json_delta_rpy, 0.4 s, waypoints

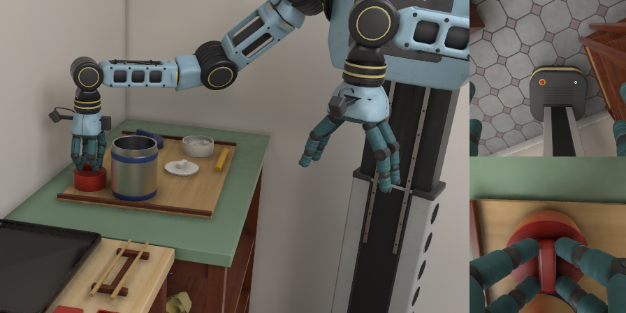R 415 -583 925, -1 0 -100, -86 -52 1, 11, tips 18 -14 129, 19 13 130, -19 14 130, -19 -14 130. L 472 84 1132, 0 0 -100, 0 -100 0, 112, tips 19 66 131, 19 -66 131, -19 -66 131, -19 66 131. Base. Camera 1209 368 1435, -77 -52 -36, -58 81 7

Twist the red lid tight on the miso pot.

{"right": {"position": {"x": 2.5, "y": -5.1, "z": 2.9}, "rotation": {"roll": -4.2, "pitch": -3.0, "yaw": 0.9}, "grip": 0.31, "thumb": {"thumb_x": 0.0, "thumb_y": -11.2, "thumb_z": 1.4}, "index": {"index_x": 0.0, "index_y": 12.3, "index_z": 0.5}, "middle": {"middle_x": 0.0, "middle_y": 12.1, "middle_z": 0.5}, "ring": {"ring_x": 0.0, "ring_y": -11.4, "ring_z": 0.5}}, "left": {"position": {"x": 0.7, "y": -1.7, "z": -0.5}}, "base": {"forward": 0.0, "left": -0.1, "turn_left": 0.0}}
